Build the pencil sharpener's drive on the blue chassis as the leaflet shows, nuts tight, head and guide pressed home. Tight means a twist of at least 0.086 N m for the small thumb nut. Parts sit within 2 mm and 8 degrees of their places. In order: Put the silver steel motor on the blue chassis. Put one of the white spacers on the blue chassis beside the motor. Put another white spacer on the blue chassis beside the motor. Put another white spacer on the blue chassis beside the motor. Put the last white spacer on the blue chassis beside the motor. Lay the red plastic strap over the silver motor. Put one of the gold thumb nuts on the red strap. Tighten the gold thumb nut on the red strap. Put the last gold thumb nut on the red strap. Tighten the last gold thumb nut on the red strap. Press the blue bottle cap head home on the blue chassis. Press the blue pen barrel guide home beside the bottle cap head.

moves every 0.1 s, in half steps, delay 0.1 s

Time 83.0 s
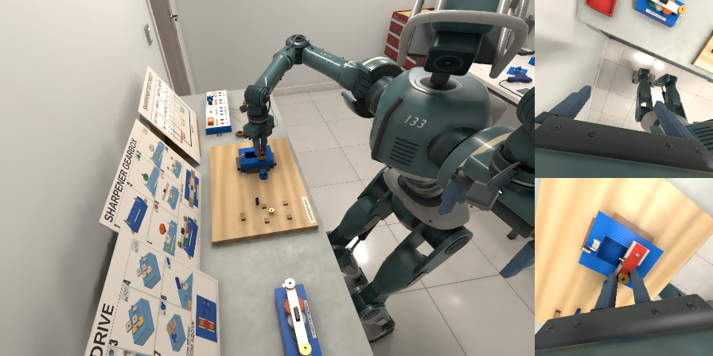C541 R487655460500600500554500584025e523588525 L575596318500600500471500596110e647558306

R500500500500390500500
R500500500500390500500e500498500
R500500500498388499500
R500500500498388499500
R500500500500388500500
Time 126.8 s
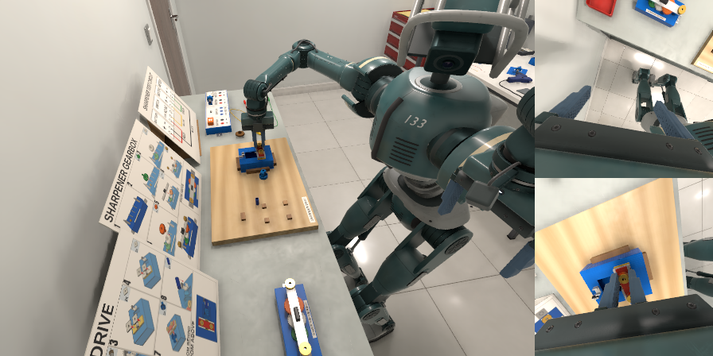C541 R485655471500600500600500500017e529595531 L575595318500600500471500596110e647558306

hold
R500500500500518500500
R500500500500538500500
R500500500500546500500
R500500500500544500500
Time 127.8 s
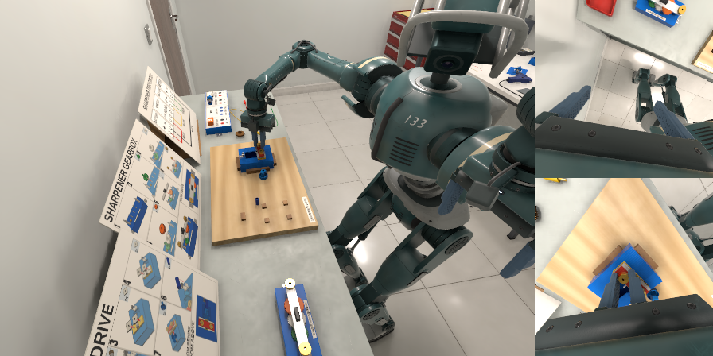C541 R485655471500600500592500461017e529595531 L575595318500600500471500596110e647558306

R500500500501500498509
hold
hold
hold
hold
R501478498
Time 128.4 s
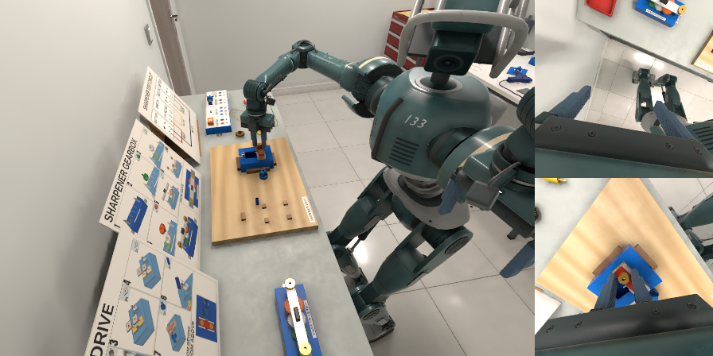C541 R485655471500600500592500461026e529595531 L575595318500600500471500596110e647558306

R504458493502498501500
R510460474515482496500
R517476455531462491519e434464434
R519496447545450491500
R517508446550446493500
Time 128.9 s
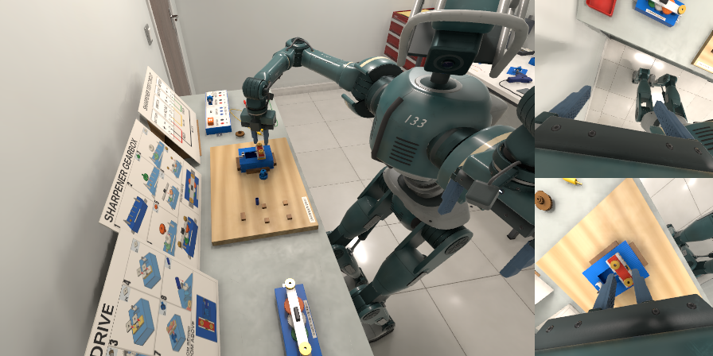C541 R488648464503599515598500479033e522591524 L575595318500600500471500596110e647558306

R516516448550446498500
R513518446547446503500e440472377
R510524447547448509500e452468374
R507524450545448513500e463482371
R505528453541450516500e474500376
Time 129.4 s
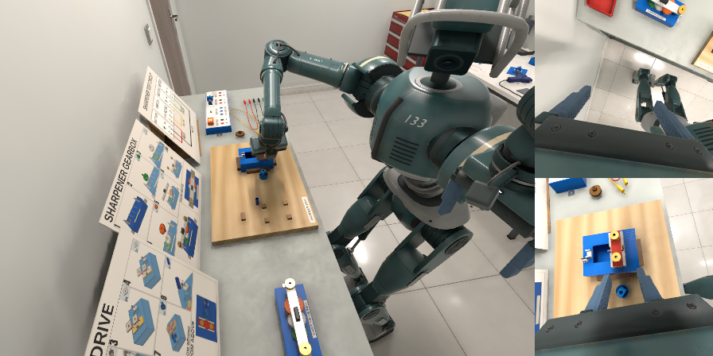C541 R491653450483582555596500528045e504583493 L575595318500600500471500596110e646558306

R500530458538454518500
R499530466531460519500
R497526474523468516500
R498526486514480509500
R496524494505490504500
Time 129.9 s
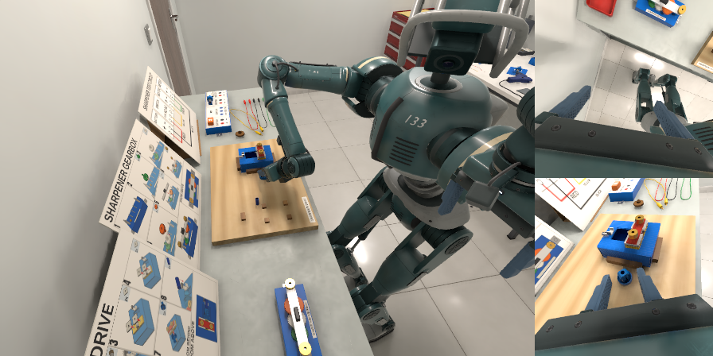C541 R491660441451558565579500561045e499586466 L575595318500600500471500596110e647558306

R498516499
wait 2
R500500500
hold
R496508505
R493516510
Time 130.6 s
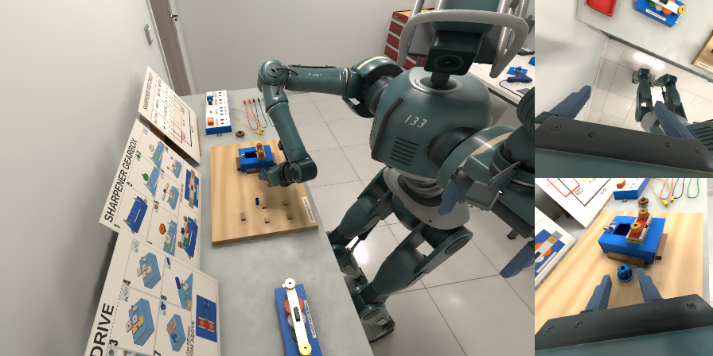C541 R490663441449558564578500563045e499588463 L575595318500600500471500596110e647558306

R492520512
R492518512
R493514510
R494512508
hold
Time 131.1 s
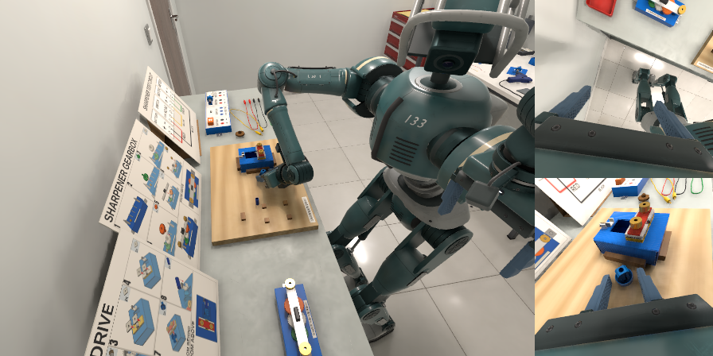C541 R488668444449557564578500563045e498591465 L575595318500600500471500596110e647558306

hold
R500500500
R500500500500500500477
hold
hold
hold
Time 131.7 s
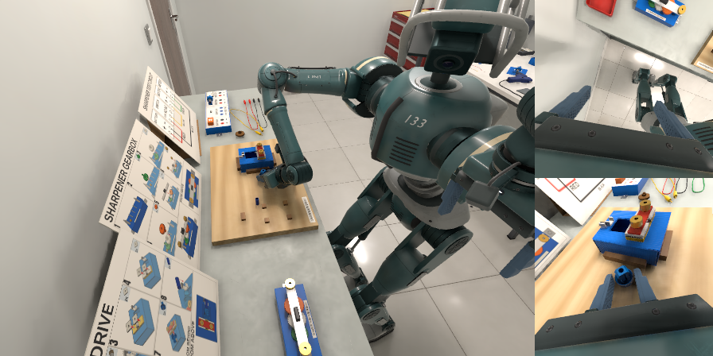C541 R488668444449558564578500563031e498591465 L575595318500600500471500596110e647558306

hold
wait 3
Le498506495
Le494518481
Le487526472
R500494500 L497502496502498501460e487528472
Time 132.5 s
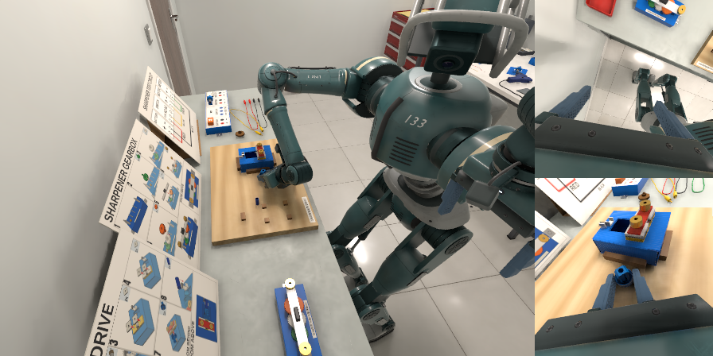C541 R488668444449558564578500563030e498591465 L575595318500600500471500596110e646560304

R499476502 L484510488507496508460e496528480
R496456503497498496500 L468518475513494515460e499534479
R494450504486488487500 L452528466518494522460e495552469
R491454505475476474500 L438536463523492527460e490566462
R489460508468468465500 L424546465527492527460e481568462
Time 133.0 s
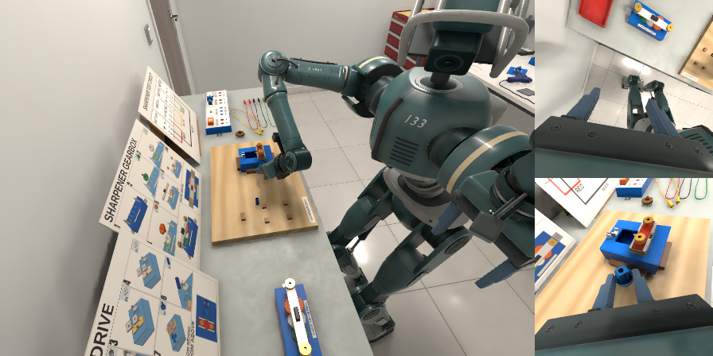C541 R487660445449565556574500567030e499585471 L567600313488599511468485594076e644570297

R488464510466466459500 L414552471527492527460e467568462
R488468512466466455500 L407556481526492524460e453576459
R489470514469464454500 L406554492523494520460e441582460
R489474517475468459500 L417548502518498513460
R489480517482472464500 L429540510514498511464e422612473
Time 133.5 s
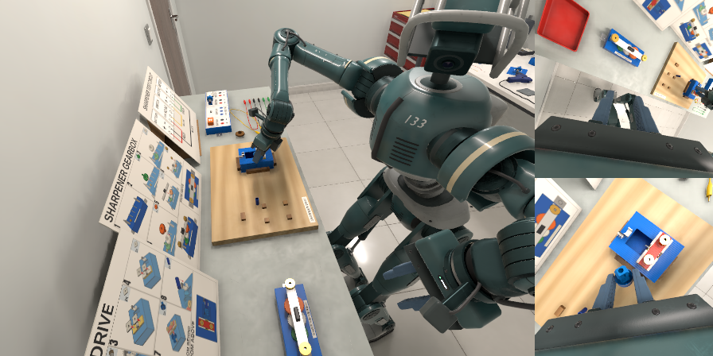C541 R484651448468593518549500587030e511578506 L544614308468589533469457585031e634590286

R489482517484474463500 L433538514514498509500e427598486
R489480523486470455500 L424540523514500509500
R486480529485466448500 L411544537512504508500
R485484535487464445500 L406544547512504508500
R485488540490462444500 L410540556510504507500
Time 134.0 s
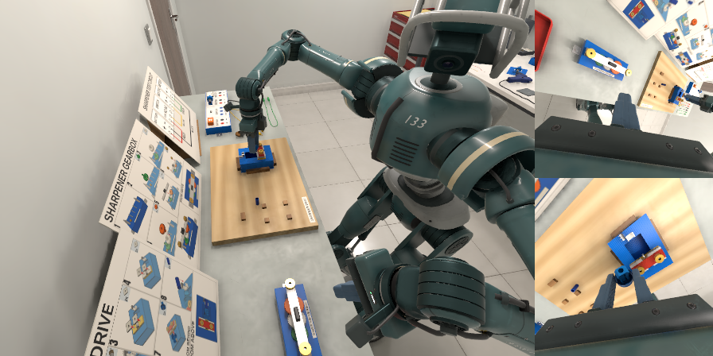C541 R481645454506600499523500597030e518582517 L523624315462582544474445579000e611616283

R485496540494462444500 L416538563507506508500
R487504536499464446500 L418534569505508507500
R490514529502468454500 L423530576504508506500
R494520522502474463500 L427528580502510505500
R498524513502484477500 L434524586501510507500
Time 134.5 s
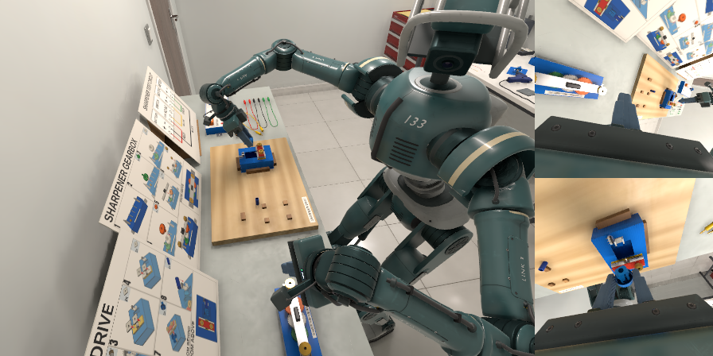C541 R478646463551586504492501600030e510587507 L501633334461577551483440578000e589629290

R499524506503494490500 L436520591498510508500
R500514504 L443518594496512507500
R499506502 L448516597496512507500
R500502500500498500500 L454514600496512509500
L458510604493514510500
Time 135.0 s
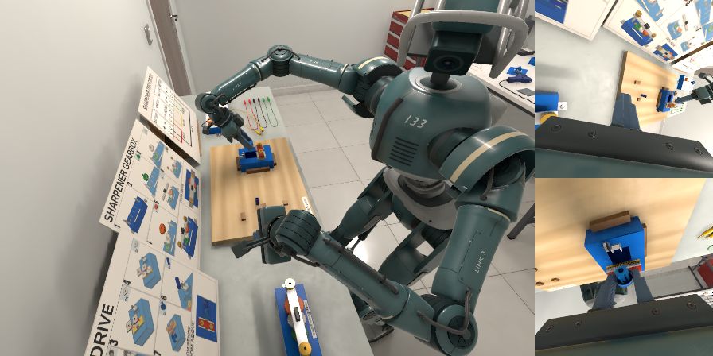C541 R478650465557582507487501599030e506590503 L486639359462576553495441580000e569634302

L466506606493514510500
L473504609490514511500
L481504608490514511500
L487502609489516513500
L495500611489516514500
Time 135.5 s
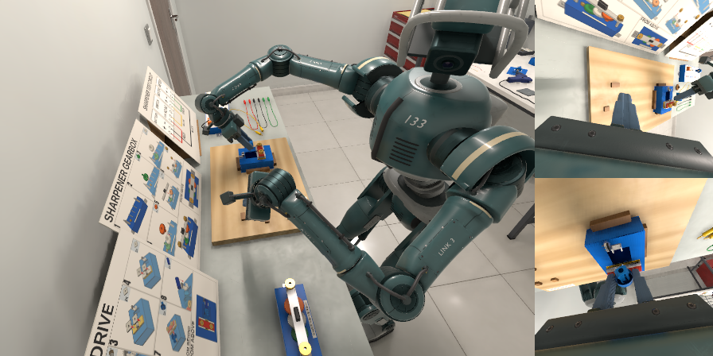C541 R478650465557582508486500599030e506590502 L479640387462577552512448585000e554635317

L501498612488516516500
L506496612488516516500
L510498612488518516500
L513498611487518518500
L515502610486520520500
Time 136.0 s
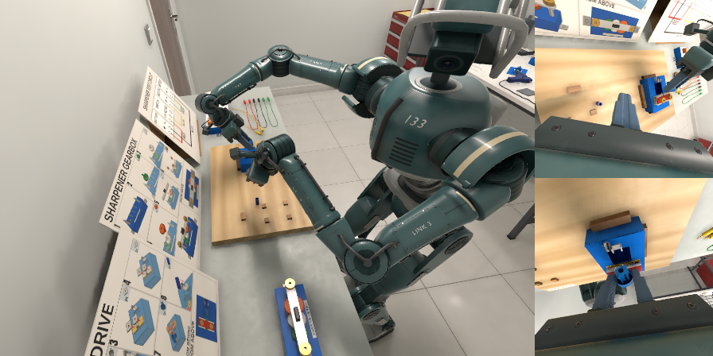C541 R478650465557582508486500599030e506590502 L480640417459577549532462587000e543632334

L516502613485520522500
L516506613484522523500
L514512607483522525500
L513516602483522525500
L508518588486522524500
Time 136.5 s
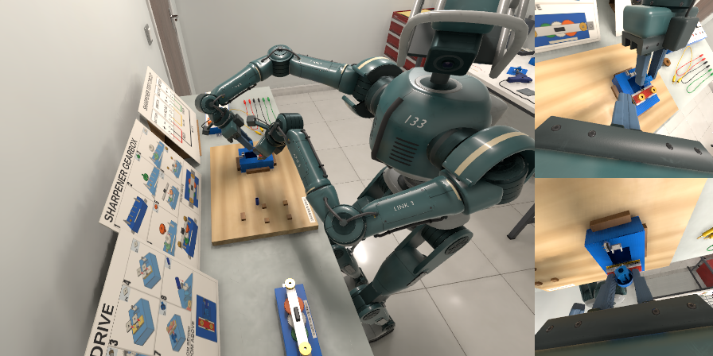C541 R478650465557582508486500599030e506590502 L484643446452574547555484582000e537629353

L504518573488520521500e496486549
L503514553490514515500e498488537
L502510537495510511500e499494524
L500506518
hold
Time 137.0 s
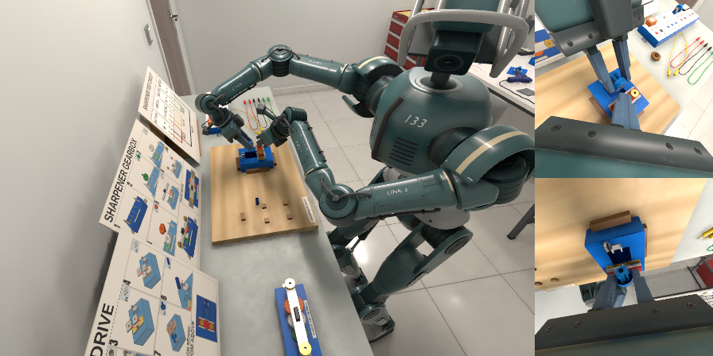C541 R478650465557582508486500599030e506590502 L485647461448571547567500574000e536626366

L500500500500500500500
hold
L501502498
R500508500 L500514496497500501500
R500518500 L500526491496500503500
R500524500 L497526492496502503500
R500522500502502501500 L498520495
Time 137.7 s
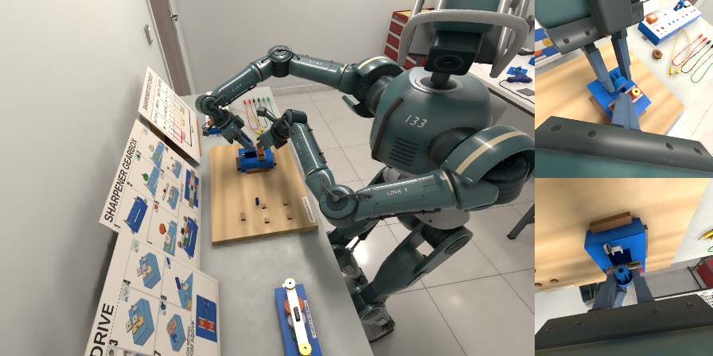C541 R478652465557582508486500599030e506591502 L485649461447571546567502574000e536627365

R502522501 L499516497
R503522499500500500500 L499514497
R500518500 L497518496
R498514499 L497522496
L497524496
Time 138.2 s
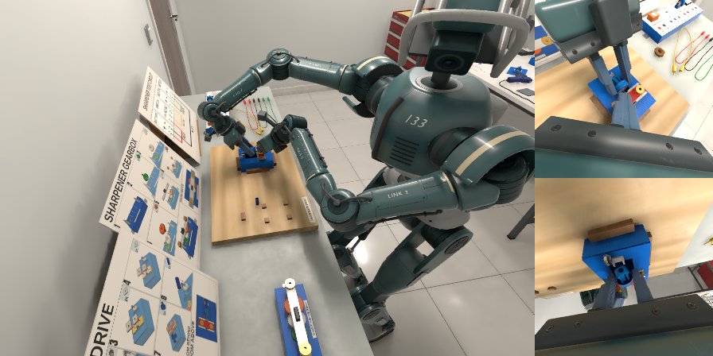C541 R478657465557582508487500599030e506593502 L485652460446570547568503573000e537629364

R497504501
hold
hold
L497524496495498496500
hold
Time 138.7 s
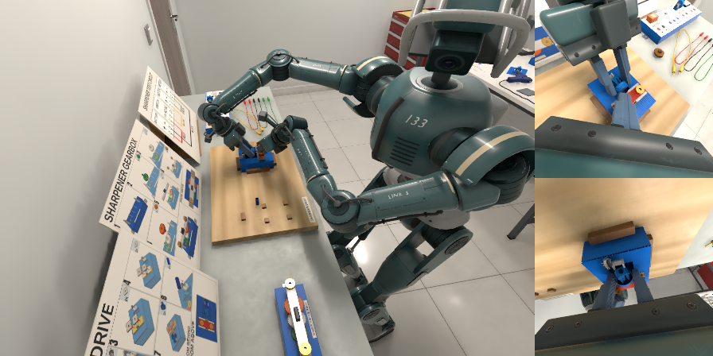C541 R478658465557582508487500599030e505594502 L485652460446569548568503573000e537629364

hold
hold
R497502501
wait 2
R498502499501500494500
R498502499501500489500
R500502500502500492500
hold
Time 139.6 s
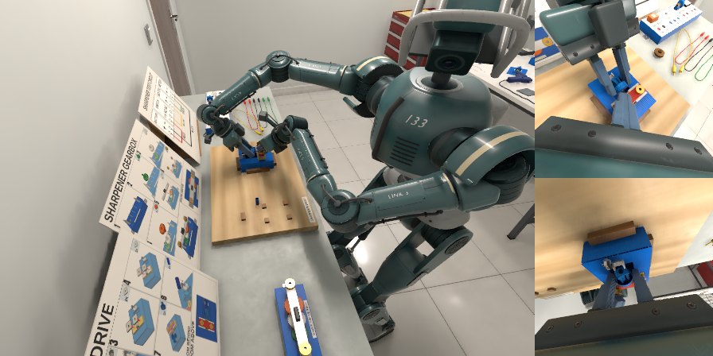C541 R478658464560580508487500599030e505594500 L485652460446569547568503573000e537629364

R504502502e500492500
R505502503
R508502502
R510502503
R512502503499500497500
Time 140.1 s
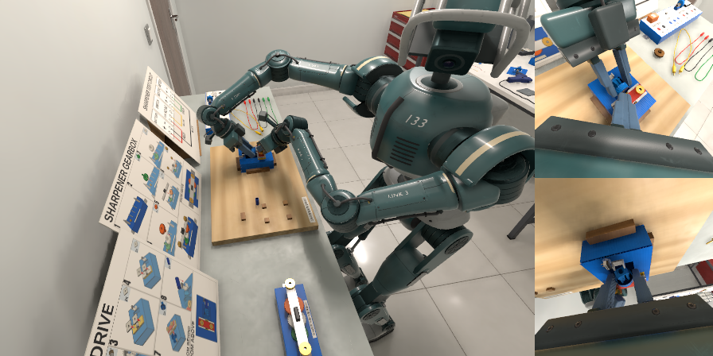C541 R479658464560580508487499599030e505593500 L485652460446569547568503573000e537629364

R514502503
R516502503
R516502503
hold
hold
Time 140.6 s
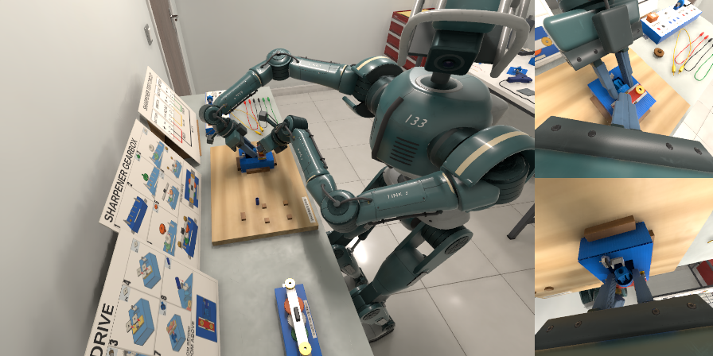C541 R480658465559580508487500599030e506593502 L485652460446570547568503573000e537629364

hold
R504502502
R499502502
R496502500
R494502499
hold
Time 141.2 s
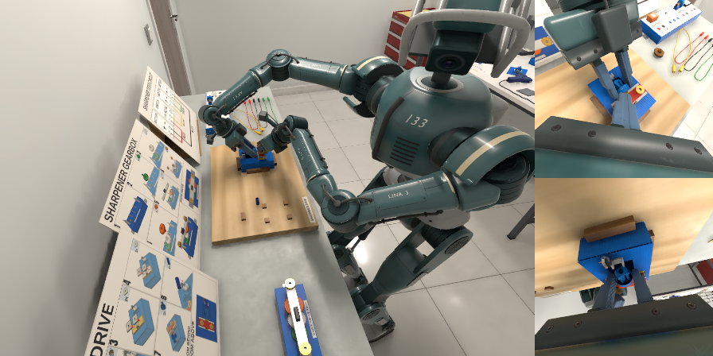C541 R480658465561579508487500599030e505594501 L485652460446570547568503573000e537629364

hold
hold
R497500501
R499500502500500500510
R500502500500500500509
hold
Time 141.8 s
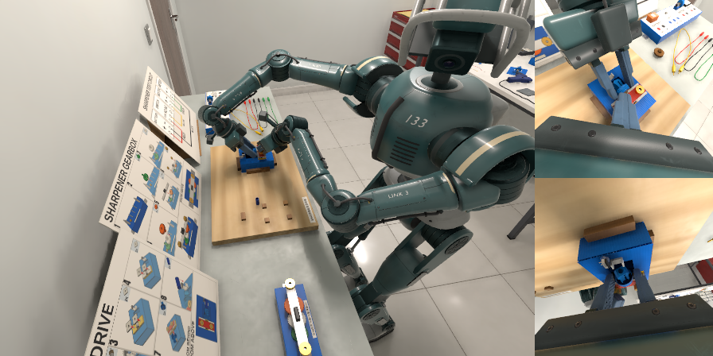C541 R480658465561579508487500599038e505594501 L485652460446570547568503573000e537629364

R497502501
hold
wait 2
L496500494
L497478488
L508460457495500493500
